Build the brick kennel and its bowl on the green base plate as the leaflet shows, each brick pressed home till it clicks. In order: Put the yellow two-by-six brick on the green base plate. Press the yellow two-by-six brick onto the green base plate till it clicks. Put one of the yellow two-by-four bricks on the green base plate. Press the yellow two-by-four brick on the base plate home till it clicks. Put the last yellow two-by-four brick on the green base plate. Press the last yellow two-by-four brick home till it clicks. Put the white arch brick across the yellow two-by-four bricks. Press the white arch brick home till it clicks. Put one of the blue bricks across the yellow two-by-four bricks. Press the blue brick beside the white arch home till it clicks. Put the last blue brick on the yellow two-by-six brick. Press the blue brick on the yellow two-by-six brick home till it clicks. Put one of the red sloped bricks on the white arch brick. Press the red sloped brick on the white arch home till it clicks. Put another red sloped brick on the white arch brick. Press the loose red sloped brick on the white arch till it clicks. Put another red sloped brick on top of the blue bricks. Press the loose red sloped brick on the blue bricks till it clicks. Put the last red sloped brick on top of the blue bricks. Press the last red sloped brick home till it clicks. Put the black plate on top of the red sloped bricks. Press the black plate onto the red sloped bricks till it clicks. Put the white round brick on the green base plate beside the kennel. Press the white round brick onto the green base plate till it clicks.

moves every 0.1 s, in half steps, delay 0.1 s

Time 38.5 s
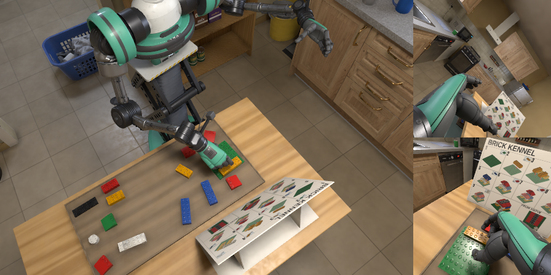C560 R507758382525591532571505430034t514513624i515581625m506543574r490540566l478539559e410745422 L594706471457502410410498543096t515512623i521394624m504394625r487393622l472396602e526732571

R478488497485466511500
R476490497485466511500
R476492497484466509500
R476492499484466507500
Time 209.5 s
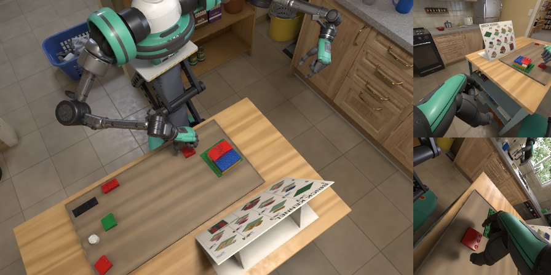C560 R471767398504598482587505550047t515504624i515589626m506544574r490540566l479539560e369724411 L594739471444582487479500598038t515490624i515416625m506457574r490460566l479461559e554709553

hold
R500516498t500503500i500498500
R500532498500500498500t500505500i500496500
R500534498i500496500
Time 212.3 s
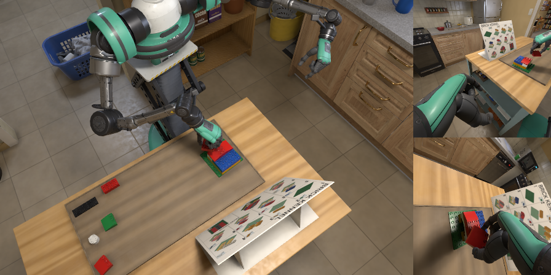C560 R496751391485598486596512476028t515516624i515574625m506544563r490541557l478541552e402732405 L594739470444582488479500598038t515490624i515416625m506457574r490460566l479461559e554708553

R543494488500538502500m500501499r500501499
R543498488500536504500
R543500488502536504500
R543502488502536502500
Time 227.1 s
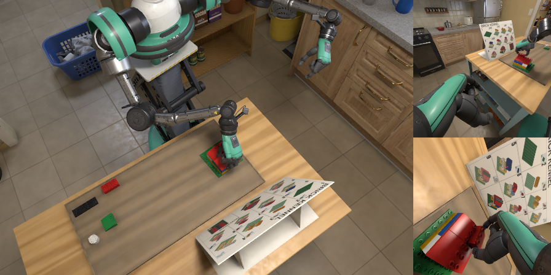C560 R508760378455588485560517422028t515517624i515575625m506545562r490543556l478542551e432731410 L594739471444582488479500598038t515490624i515416625m506457574r490460566l479461559e554708553

R504508504516500511500
R504508504514500509500
R502506502
R500504500
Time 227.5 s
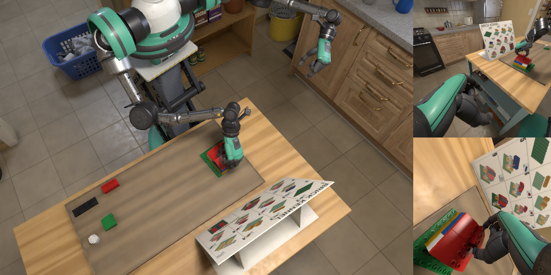C560 R509762379450586492559527424028t515517624i515575625m506545562r490543556l478542551e435729411 L594739471444582488479500598038t515490624i515416625m506457574r490460566l479461559e554708553

R500504500
hold
hold
hold
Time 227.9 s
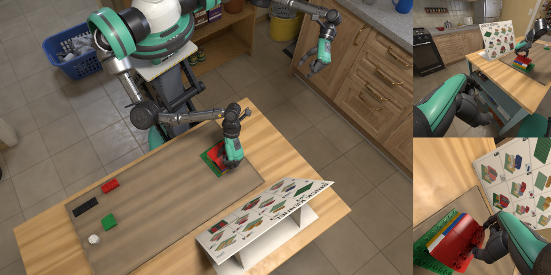C560 R509762379450586492559527424029t515516624i515575625m506545562r490543556l478542551e435730411 L594739471444582488479500598038t515490624i515416625m506457574r490460566l479461559e554708553

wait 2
Rt500506499i501493499
Rt500499500i500499500
R498500500i500501500
Rt500499500i500502500
Rt500498500i500502500
Rt500497500i500503500
Rt500495500i500506500m500499504r500500503l500499503
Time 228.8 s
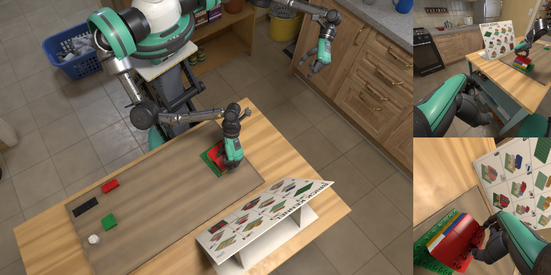C560 R509763379450586492559527424032t515514624i515577625m506545562r490543556l478542551e435730411 L594739471444582488479500598038t515490624i515416625m506457574r490460566l479461559e554708553

Rt500497500m500498507r500499504
Rm500499508r500498507l501498506
Rm500499507l500499503
Rm500500505r500500504l500500503
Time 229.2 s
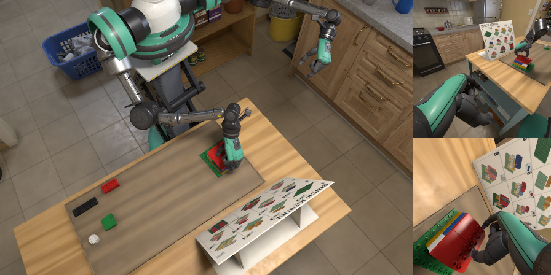C560 R509763379450586492559527424037t514511624i515583625m506544570r490541561l478540555e435730411 L594739471444582488479500598038t515490624i515416625m506457574r490460566l479461559e554708553

Rr500500502l500500502
Rr500500502
Rm500500501
R500484500r500500502l501500501
R500458500
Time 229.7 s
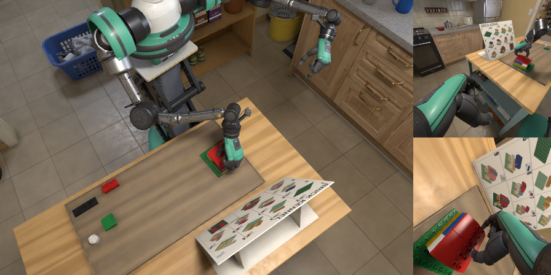C560 R509762379450586492559527424037t515511624i515583625m506543574r490541565l478540558e435729411 L594739471444582488479500598038t515490624i515416625m506457574r490460566l479461559e554708553

R496452502504498492500e493488486
R488476503513498481500l500499501e468506489
R480498503519496473500
R478506505521496469500
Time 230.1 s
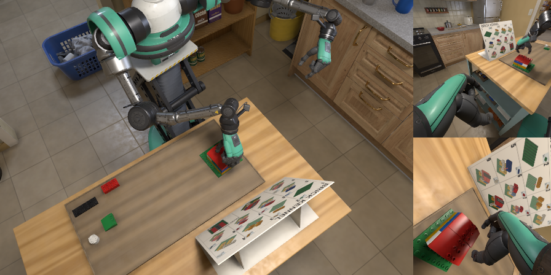C560 R508756379458591496562526426037t515511624i515583625m506543574r490541566l479539559e430730409 L594739471444582488479500598038t515490624i515416625m506457574r490460566l479461559e554708553

R478502505519496469500
R480502505519496469500
R480502505521494469500
R480502505521494469500
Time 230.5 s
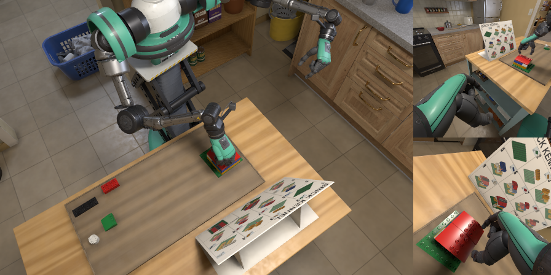C560 R504757381479597509570521432037t515511624i515583625m506543574r490541566l478539560e418736411 L594739471444582488479500598038t515490624i515416625m506457574r490460566l479461559e554708553

R480504505521496469500
R480504505522496467500
R480504505522496467500
R480506505521496469500
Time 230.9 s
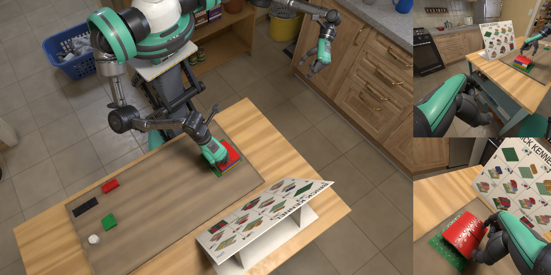C560 R501758382501597524577514437037t515511624i515583625m506543574r490541566l478539560e408741416 L594739471444582488478500598038t515490624i515416625m506457574r490460566l479461559e554708553

R484506503517496477500
R492506502509498488500
R498512500502500496500
R500526500
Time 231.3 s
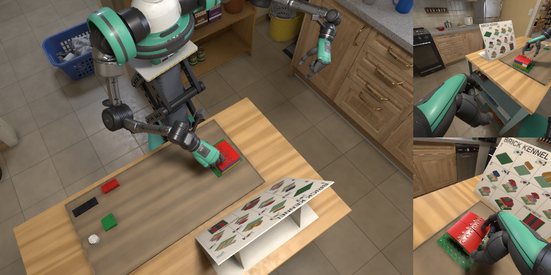C560 R499759383514593533579509440037t515511624i515583625m506543574r490541566l478539560e403743419 L594739471444582488478500598038t515490624i515416625m506457574r490460566l479461559e554708553

R500534502
R498544504
R498548504i498503501
R500546504i498504501
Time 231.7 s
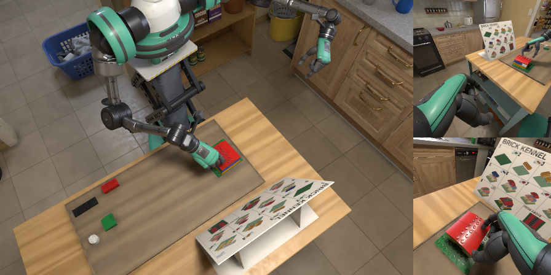C560 R499761383518593531579505439036t515511624i517581625m506543574r490541566l478539560e402744420 L593738471444582487479500598038t515490624i515416625m506457574r490460566l479461559e554708553

R500546506
Ri497506501
R500536506i497507501
R500520506i496508501
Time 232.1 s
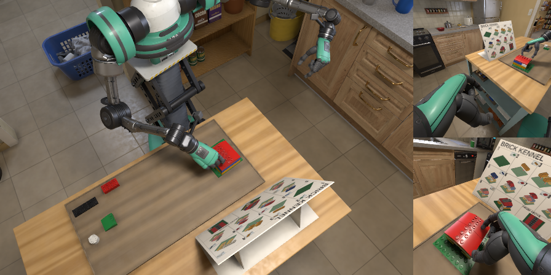C560 R499761382520593530579503439036t515511624i517580625m506543574r490541566l478539560e401745421 L593738471444582487479500598038t515490624i515416625m506457574r490460566l479461559e554708553

R500502506
R500486504i496508501
R502482500
R500484500i500501500
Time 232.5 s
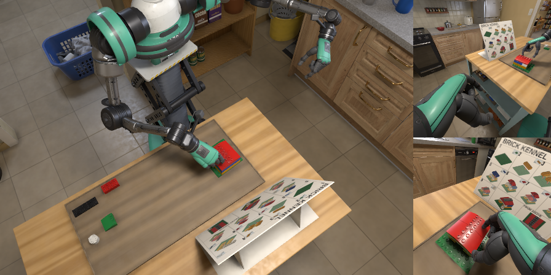C560 R499759383516593532579508439040t515511624i513588626m506543574r490541566l478539560e403744419 L594739471444582488478500598038t515490624i515416625m506457574r490460566l479461559e554708553

Ri502496499
R498498502i503495499
hold
hold
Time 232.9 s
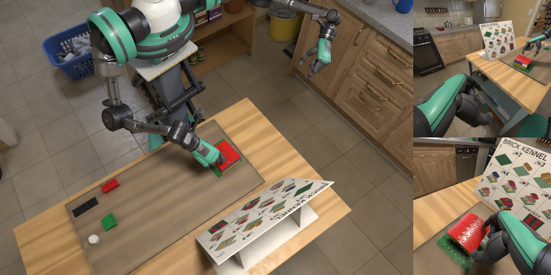C560 R499758383514593533579509440038t515511624i515584625m506543574r490541566l478539560e403743418 L594738471444582487479500598038t515490624i515416625m506457574r490460566l479461559e554708553

hold
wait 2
Rt501499501i500501501
Rt500494501i499507501
Rt500487501i500514501
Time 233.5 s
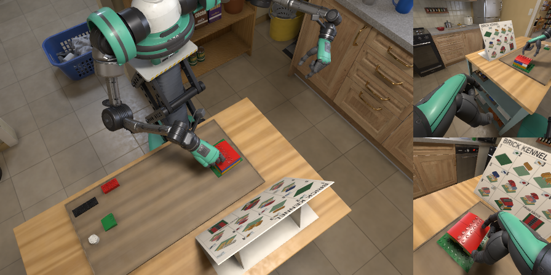C560 R499758383514593533579509440041t515509625i515586626m506543574r490541566l478539560e403743418 L594739471444582488479500598038t515490624i515416625m506457574r490460566l479461559e554708553

Rt500481499i500516499
Rt501483498i501515497
Rt500490498
Rt500496499
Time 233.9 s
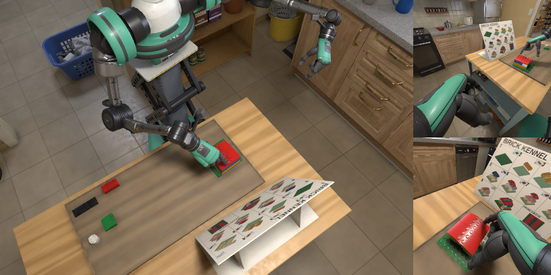C560 R499758383514593533579509440070t515489623i515604624m506543574r490541566l478539560e403743418 L594739471444582488479500598038t515490624i515416625m506457574r490460566l479461559e554708553

Ri500501500
hold
hold
hold
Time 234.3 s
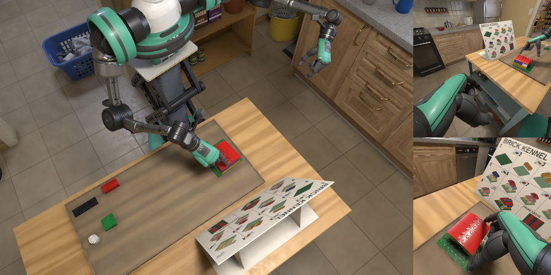C560 R499758383514593533579509440072t515488623i515606624m506543574r490541566l478539560e403743418 L594739471444582488479500598038t515490624i515416625m506457574r490460566l479461559e554708553

R490482498t500505501i500495501
R476464493498502500500t500511501i500490501
R447462482496504502500t500512501i500488501
R419472472494504504500t500511500i500487496
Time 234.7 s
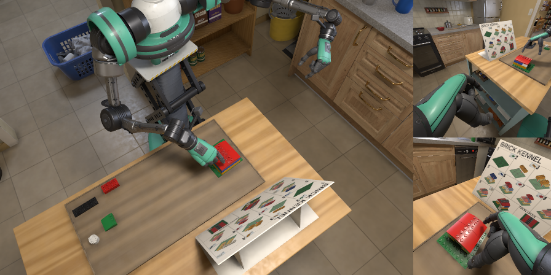C560 R493752381514594531578509438057t515498624i515596625m506543574r490541566l478539560e400742417 L594739471444582488479500598038t515490624i515416625m506457574r490460566l479461559e554708553

R401482465492506504500t500510494i500486488
R397488465492506504500t500512487i501486483
R397492465494506504500t501511484i501490487
R399496465494506504500t500509487i500497493
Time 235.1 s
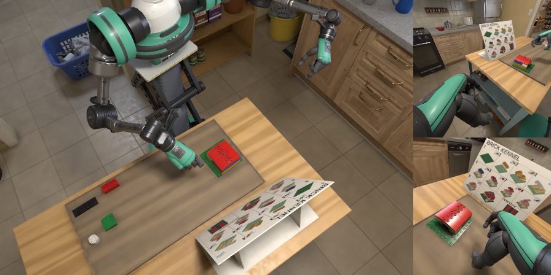C560 R472750374514596525575507434033t516513613i516577609m506543574r490541566l478539560e385740419 L594739471444582488479500598038t515490624i515416625m506457574r490460566l479461559e554708553

R399500465492506506500t500505493i500498498
R399502465492506506500t500502498e445492529
R397502465494506506500t500501499i500499500e452494532
R397504465494506506500
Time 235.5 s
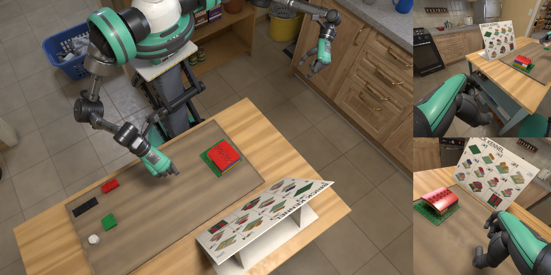C560 R451750366512597520572505431027t516517607i516576607m506543574r490541566l478539560e373738425 L594739471444582487478500598038t515490624i515416625m506457574r490460566l479461559e554708553

R399506465494506506500
R399508465494506506500
R399510465492506506500
R399512465492508506500
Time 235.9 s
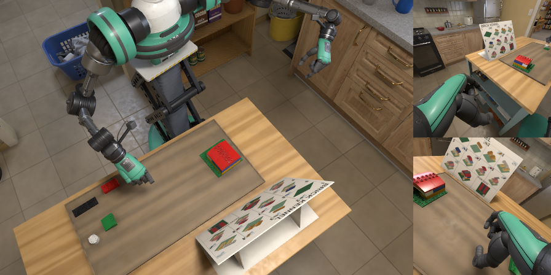C560 R430752359509599514568504427027t516518606i516576607m506543574r490541566l478539560e365737432 L594739471444582487478500598038t515490624i515416625m506457574r490460566l479461559e554708553

R399514465494508506500
R399514465494506506500
R399516465494506506500
R401520465494506506500
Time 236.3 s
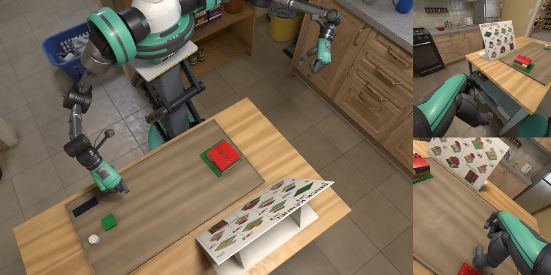C560 R409755351506599509565503424027t516518606i516576607m506543574r490541566l478539560e361736437 L594739471444582487478500598038t515490624i515416625m506457574r490460566l479461559e554708553

R401522465492508506500
R401526465492508506500
R403530468494508506500
R407536468494506506500
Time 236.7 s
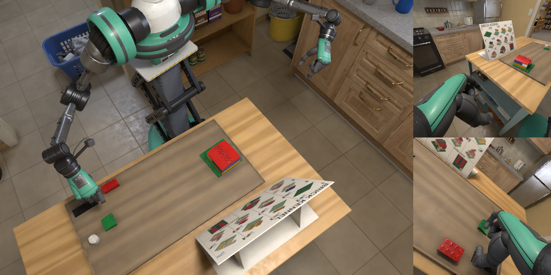C560 R388761344504600504560501420027t516518606i516576607m506543574r490541566l478539560e359735439 L594739471444582488478500598038t515490624i515416625m506457574r490460566l479461559e554708553

R417546470494506506500
R431554475494506506500
R457550486
R482542493
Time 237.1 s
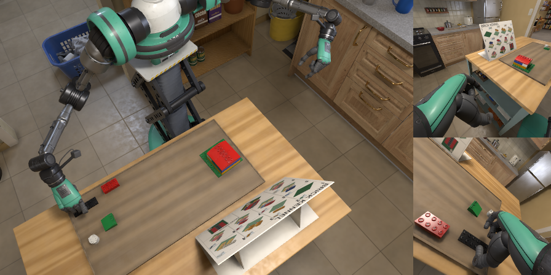C560 R374771339501600500557500418027t516518606i516576607m506543574r490541566l478539560e359735439 L594739471444582488478500598038t515490624i515416625m506457574r490460566l479461559e554708553

R498524498
R500508500
hold
hold
hold
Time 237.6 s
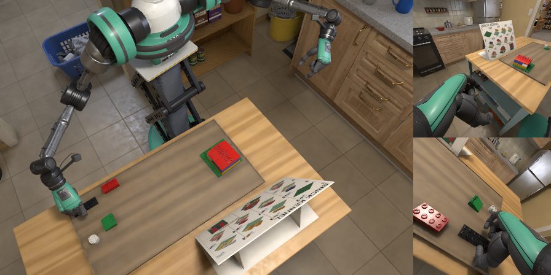C560 R373774339500600500557500418027t516518606i516576607m506543574r490541566l478539560e360735439 L594739471444582488479500598038t515490624i515416625m506457574r490460566l479461559e554708553

R500506504
R500514506
R500522504
R500524500
R500524500
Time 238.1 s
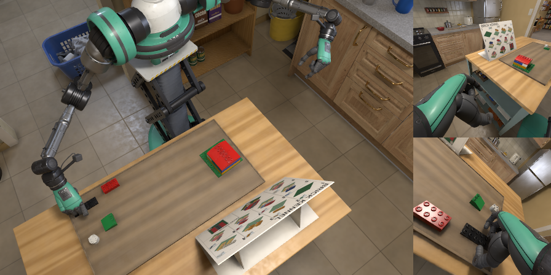C560 R373777340500600500557500418027t516518606i516576607m506543574r490541566l478539560e360736440 L594739471444582488479500598038t515490624i515416625m506457574r490460566l479461559e554708553

R500522500500502500500
R500516500
R500510500
hold
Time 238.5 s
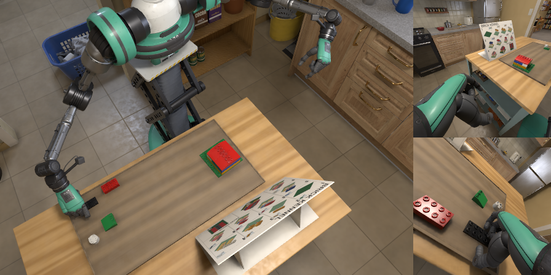C560 R373781340500600500557500418026t516518606i516575607m506543574r490541566l478539560e361737440 L594739471444582488479500598038t515490624i515416625m506457574r490460566l479461559e554708553

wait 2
Rt501502500i500498501
Rt501504500i501496500
hold
Rt500504500i500495500
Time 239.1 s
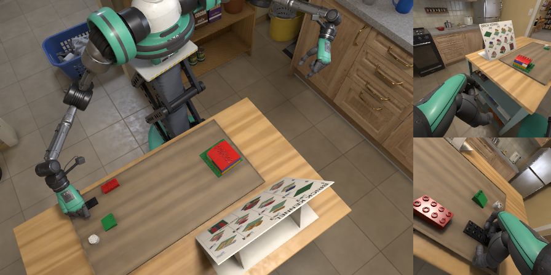C560 R373781339500600500557500418023t517520606i517573607m506543574r490541566l478539560e361737440 L594739471444582488478500598038t515490624i515416625m506457574r490460566l479461559e554708553

Ri500496501
R500504500i500496501
Ri500496501
Rt501503500i501496500
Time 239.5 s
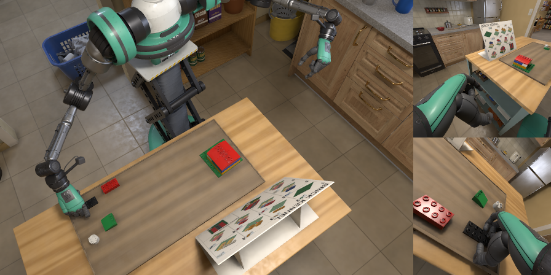C560 R373781339500600500557500418018t516523606i517569607m506543574r490541566l478539560e361737440 L594739471444582488479500598038t515490624i515416625m506457574r490460566l479461559e554708553

Rt500501500i500495500
Ri500499500m500500499r500500499
Rt500503499i500498499m500500497r500500497l501500498
hold
R500500502t501504499i501496499m500500497r500500497l501500497
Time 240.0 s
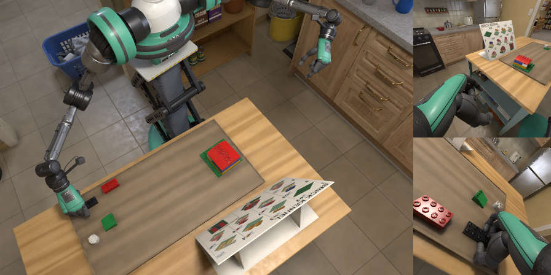C560 R373781340500600500557500418016t517525606i517568607m506543572r490541564l479539558e361737440 L594739471444582488479500598038t515490624i515416625m506457574r490460566l479461559e554708553

R502480502m500500497r500500497l501500497
R508456502500496500500
R532434511500488500500t499503499m500500497r500500497l500500498
R557428521500480500500
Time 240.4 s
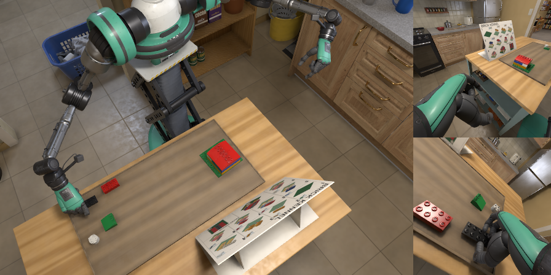C560 R376774340500600500560500420015t517525607i518567608m506543569r490540561l479539555e360736440 L594739470444582488479500598038t515490624i515416625m506457574r490460566l479461559e554708553

R581434530500472500500m500500497r500501497l500501498
R593446532502468500500
R599460535502466500500
R601466535502464500500m500501498r499501499l500501499
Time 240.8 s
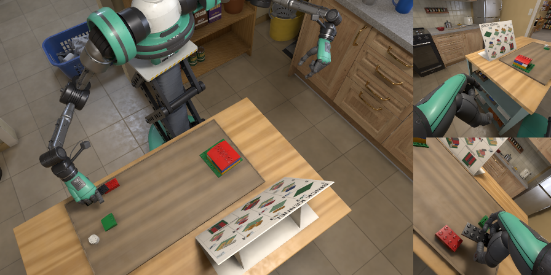C560 R394762347500600500575500434015t517525607i518567608m506543566r490541558l479540553e359735439 L594739471444582488479500598038t515490624i515416625m506457574r490460566l479461559e554708553

R602472537500464500500
R602474537500464498500
R604478537500464498500
R605480535500464498500
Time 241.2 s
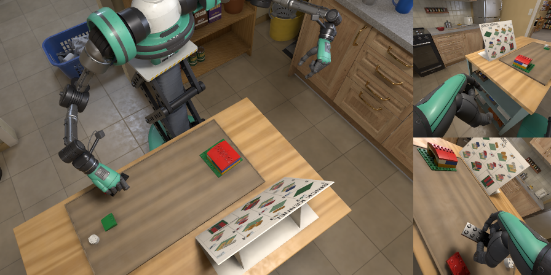C560 R415757354500600500590500456016t517525607i518567608m506544564r490542558l478541552e360734434 L594739471444582488479500598038t515490624i515416625m506457574r490460566l479461559e554708553

R604484537502464500500
R604486537502464500500
R604488537500464498500
R604488537500464498500
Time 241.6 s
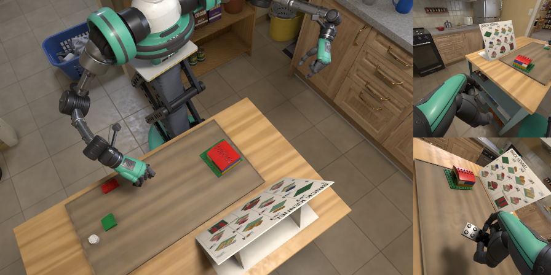C560 R437754362499600500598501480016t517525607i518567608m506544564r490542558l478541552e364732425 L594739471444582488479500598038t515490624i515416625m506457574r490460566l479461559e554708553

R606490537500464498500
R607492535500464498500
R607494535500464498500e566504451
R606496537500464498500e576510457
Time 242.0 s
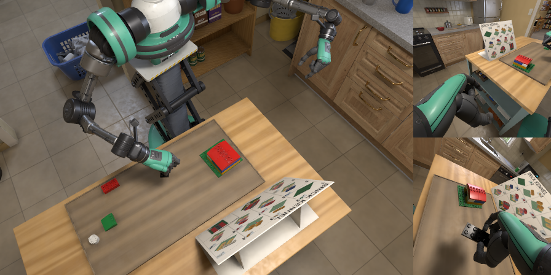C560 R459752370499600500600501507016t517525607i518567608m506544564r490542558l478541552e374731414 L594739471444582488479500598038t515490624i515416625m506457574r490460566l479461559e554708553

R606498537500464498500e584510462
R606498537500464498500
R606500537502464498500
R606504537502464498500
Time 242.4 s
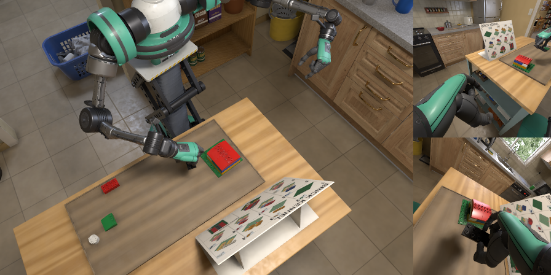C560 R481752378499600500595501533016t517525607i518567608m506544564r490542558l478541552e393732406 L594739471444582488479500598038t515490624i515416625m506457574r490460566l479461559e554708553

R604508537500464498500
R602514537500466498500
R593522532500468498500
R577530528498474498500
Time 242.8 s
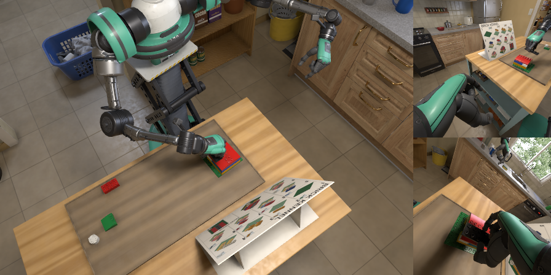C560 R502755385499600501583500555016t517525607i518567608m506544564r490542558l478541552e413731404 L594739471444582488479500598038t515490624i515416625m506457574r490460566l479461559e554708553

R545534516498484498500
R516532507
R498520500
hold
